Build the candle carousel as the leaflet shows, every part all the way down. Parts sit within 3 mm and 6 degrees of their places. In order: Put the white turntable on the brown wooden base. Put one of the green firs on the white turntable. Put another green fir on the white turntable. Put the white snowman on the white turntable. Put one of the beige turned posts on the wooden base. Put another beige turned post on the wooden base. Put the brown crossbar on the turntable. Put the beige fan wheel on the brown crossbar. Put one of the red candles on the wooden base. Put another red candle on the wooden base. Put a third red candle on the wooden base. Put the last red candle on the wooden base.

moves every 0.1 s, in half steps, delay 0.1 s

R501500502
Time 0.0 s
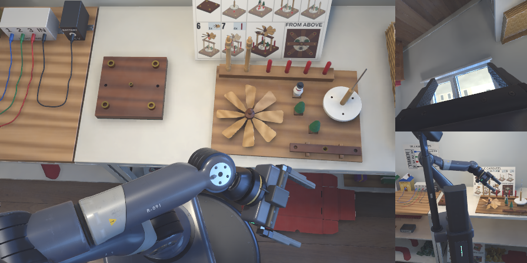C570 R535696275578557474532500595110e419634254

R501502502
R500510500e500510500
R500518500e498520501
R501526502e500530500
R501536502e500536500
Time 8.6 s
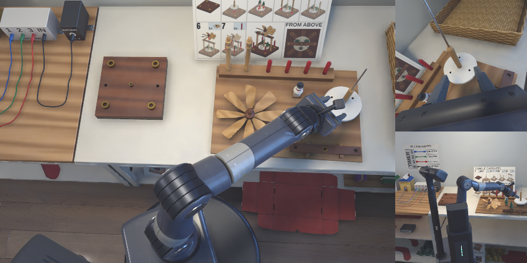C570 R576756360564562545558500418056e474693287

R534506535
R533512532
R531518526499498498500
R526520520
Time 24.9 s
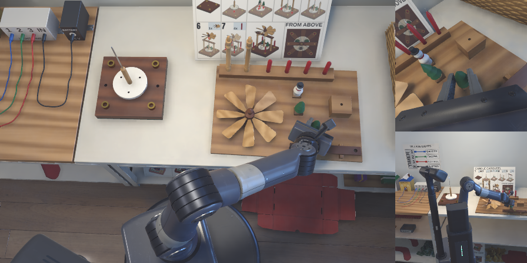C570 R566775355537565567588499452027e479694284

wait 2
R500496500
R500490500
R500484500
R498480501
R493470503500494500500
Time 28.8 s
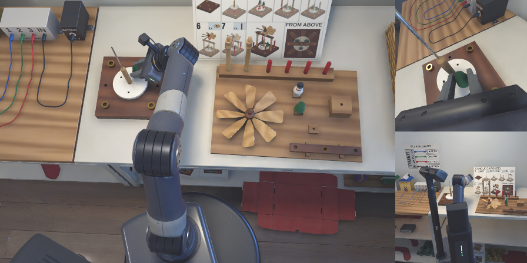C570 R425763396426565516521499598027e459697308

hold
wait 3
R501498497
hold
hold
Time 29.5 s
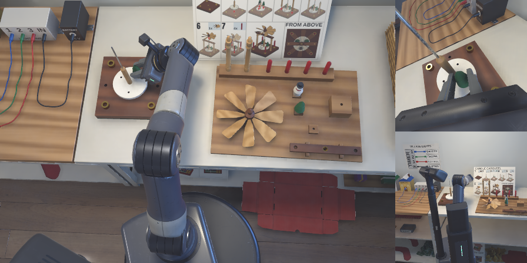C570 R425763396426565517521499598027e459697308

R502500499
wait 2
R500500500501500502500
R501502502
R500506500
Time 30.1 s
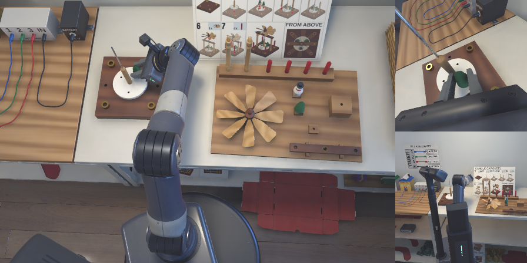C570 R425763397426565517521499598027e459697308

R500508500
R499508498
R501508497
R501506497
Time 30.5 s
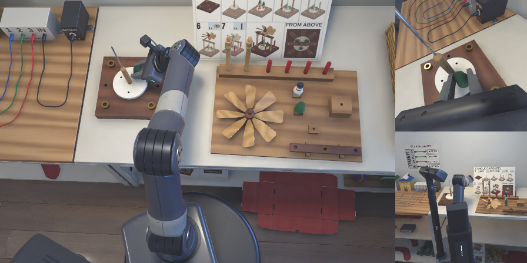C570 R425765397426565517521499598027e459697309

R502506499
R500508500
R500506500
hold
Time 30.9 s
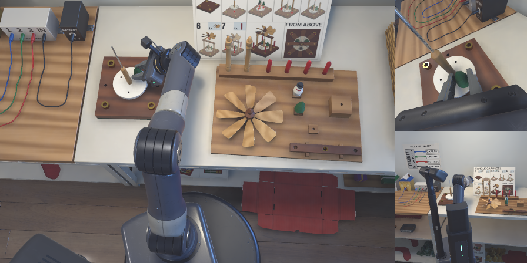C570 R425767397426565517521499598027e459697310

hold
R499502498500500500510
R499500498500500500503
R500498500500500500508
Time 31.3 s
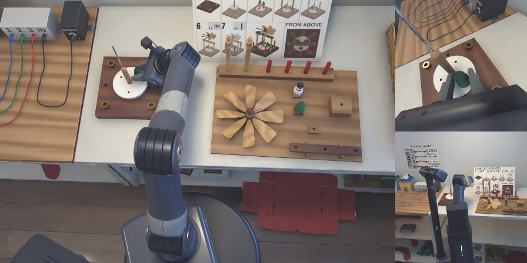C570 R425767397425565517521499598031e459697310

hold
hold
hold
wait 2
R509492496500506500500
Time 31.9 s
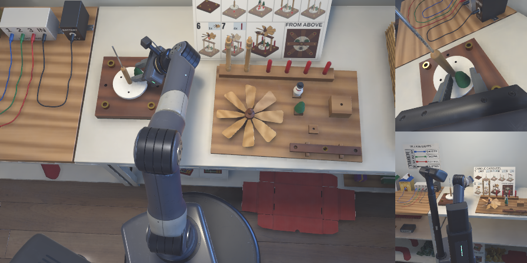C570 R425767397425565517521499598039e459698310

R522484495500512500500
R538476493500520500500
R552470489500526500500
R569464484500532500500
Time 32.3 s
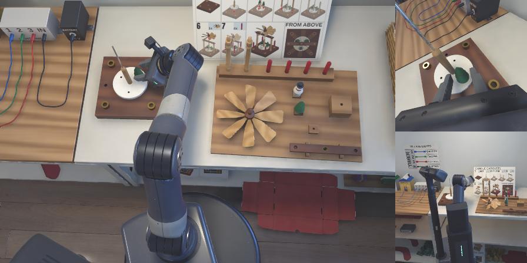C570 R429764396427565523529499596039e460696305

R581466481499536498510
R591470474499538498500
R597476472500538500500
R600480469500538500500
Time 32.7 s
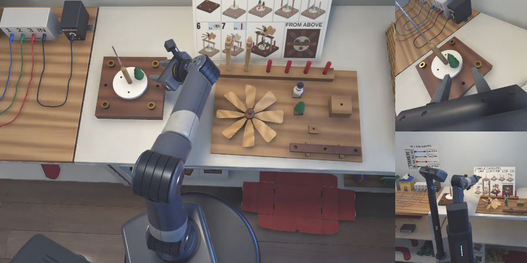C570 R446757392436565541553499585049e461692292

R603482467499538498500
R604484465499536498500
R604488463499536498500
R607490459500538500500
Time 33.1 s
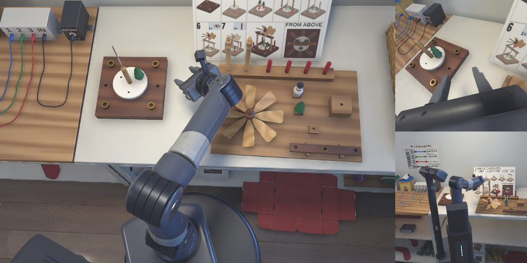C570 R466753386448565555572499569049e460690281

R604494458500538500500
R605496456499538498500
R604498454497538499500
R604500454497538499500
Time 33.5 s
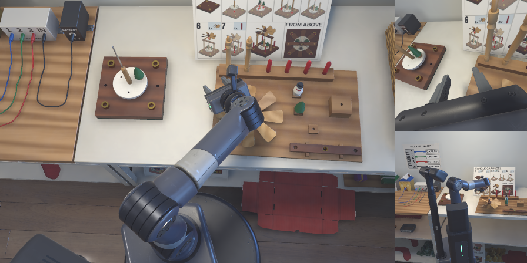C570 R491751376468565569590499543049e457690275

R607504455499538498500
R608510457499538498500
R607514459500538500500
R604520465500536500500
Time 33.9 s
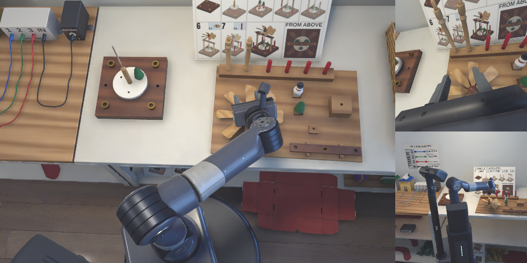C570 R514752366488565575599499516049e457689274

R605526471497538499500
R603536481497538499500
R599544488499538498500
R585548501499534498500
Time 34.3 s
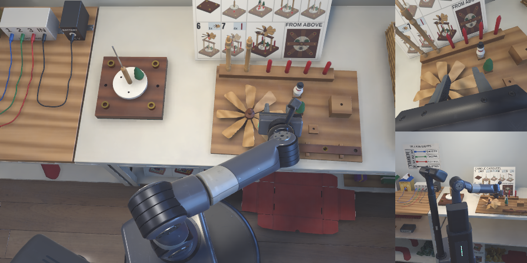C570 R537757360509565575599500488049e463690277

R568544512499530498500
R545536520500522500500
R524526520500516500500
R509514511
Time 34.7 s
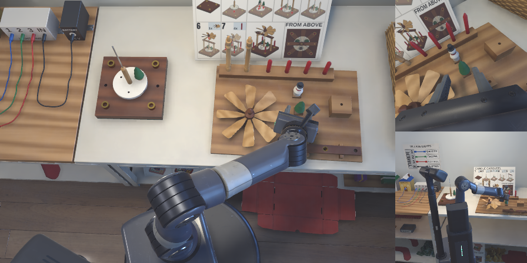C570 R552766361525565571595500467049e472691282

hold
hold
R498498501
R499500503
R503510512
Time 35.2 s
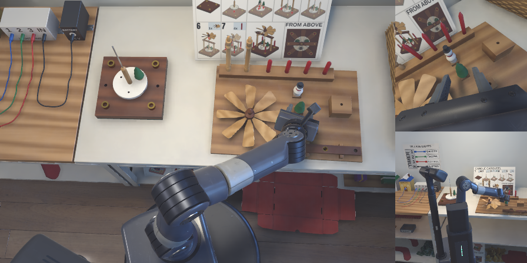C570 R553768363527565571593499464049e473692283

R508520523
R510524528
R508524529
R507520521
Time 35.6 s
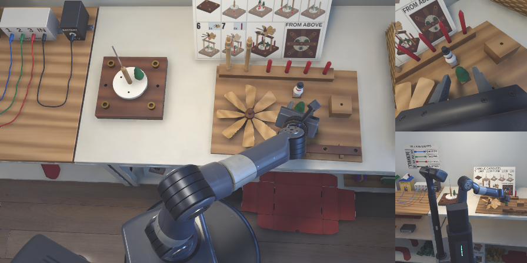C570 R554772367527565571593500464049e476693286

R504512514
R500506506
hold
R500500500
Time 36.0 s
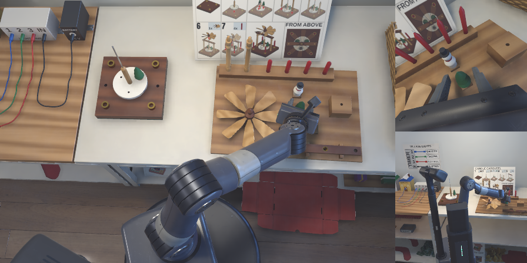C570 R555775371527565571593499464049e479694289

R500498500499500498469
hold
hold
hold
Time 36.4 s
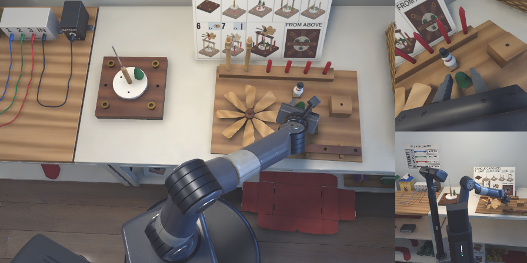C570 R555775371528565570593499464035e479694289

hold
R500500500
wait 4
R498500501
hold
hold
R498496501
R498492501
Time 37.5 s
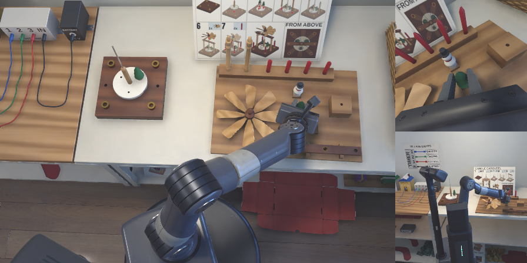C570 R555775371528565570593498464026e479694289

R498484501
R498478501
R496468500
R488458503500498500500
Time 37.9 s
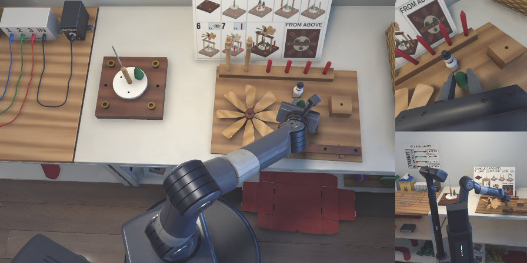C570 R555773371528565570593499464026e478694288

R468444507500492500500
R444438511500488500500
R421444514500486500500
R404458514500484500500
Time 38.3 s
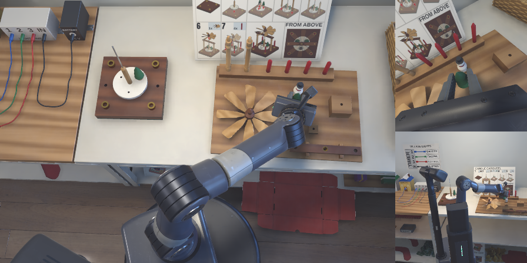C570 R548761372524565572595499469026e471692284

R394474512501482502500
R391484509501482502500
R388492508500482500500
R388498506500480500500
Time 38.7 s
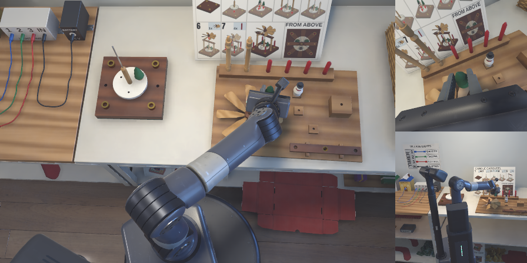C570 R526755374515565574598499480026e459690277

R389502505500480500500
R388504506500482500500
R388504506501482502500
R388504506499482503500
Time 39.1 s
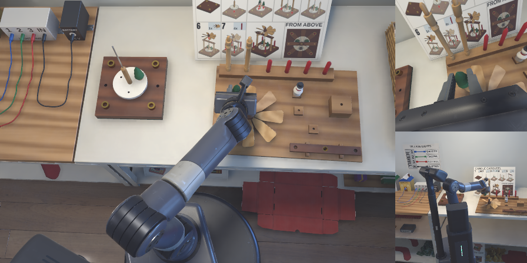C570 R502755376506565575600498494026e451690268

R391504509498484501500
R391504509500486500500
R389504510500488500500
R390502512500490500500
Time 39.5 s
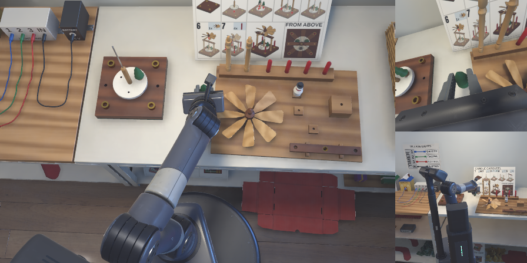C570 R478756377497566575600498505026e449691260

R391502515501492502500
R391500515501492502500
R390500518
R391502520500496500500
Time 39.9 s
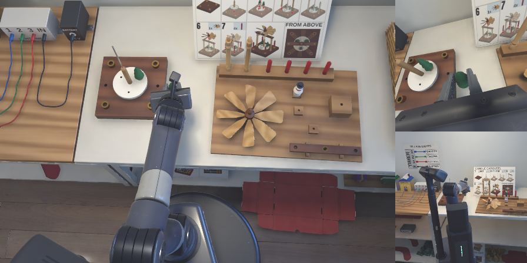C570 R454757380492566575599499511026e454691256

R391504520
R393506519501496502500
R404514519
R420520516
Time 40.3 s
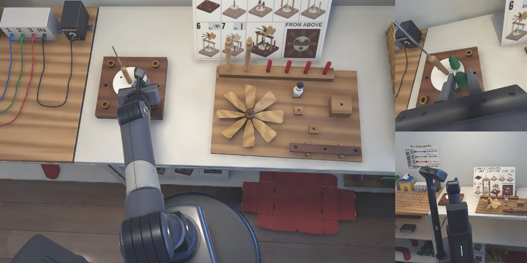C570 R431757383491566575599498513026e457690264

R447524509
R472524505500498500500
R490516502
hold
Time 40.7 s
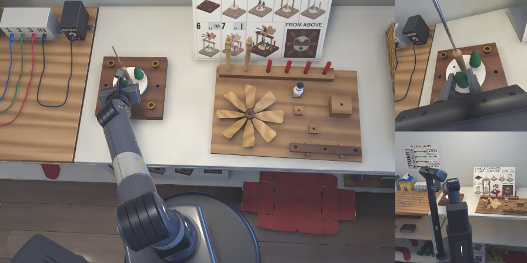C570 R418762386490566575599499514026e455689272

hold
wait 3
R503500501
hold
hold
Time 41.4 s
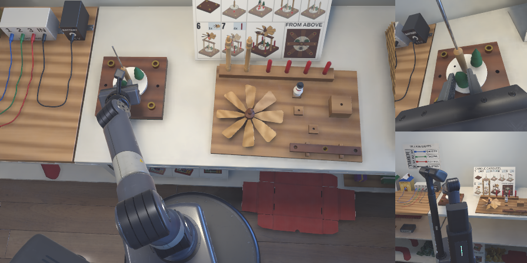C570 R418763386490566575599499515026e455689272

R502498499
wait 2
R501500497
R503502497501502502500
R503506497
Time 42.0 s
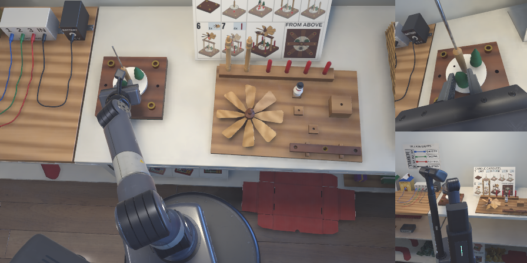C570 R418763386490565575599499514026e455689272

R502510499
R500510500
R500510500
R502510499
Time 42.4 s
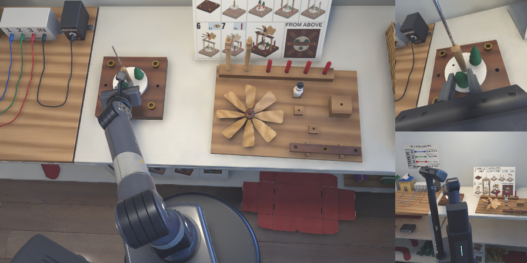C570 R419765385490565575599499514026e455689272

R502510499
hold
R500502500
hold
